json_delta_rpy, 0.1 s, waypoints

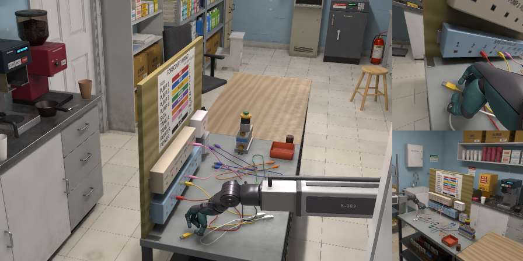R 751 36 27, 20 26 -95, 75 -66 -2, 11, tips 17 27 104, 17 68 105, 6 37 87, -9 31 78, -18 32 70. Base. Camera 385 1384 1028, 24 -89 -40, -96 -27 2

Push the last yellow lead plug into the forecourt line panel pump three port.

{"arm": {"position": {"x": 8.2, "y": 0.9, "z": -4.7}, "grip": 0.11, "thumb": {"thumb_x": 0.0, "thumb_y": 1.0, "thumb_z": 0.0}, "index": {"index_x": 0.0, "index_y": -1.0, "index_z": 0.0}, "middle": {"middle_x": -0.1, "middle_y": -0.1, "middle_z": 0.2}, "ring": {"ring_x": 0.0, "ring_y": -0.9, "ring_z": -2.2}, "little": {"little_x": 0.3, "little_y": -0.3, "little_z": 0.0}}, "base": {"forward": -0.2, "left": 0.0, "turn_left": 0.0}}
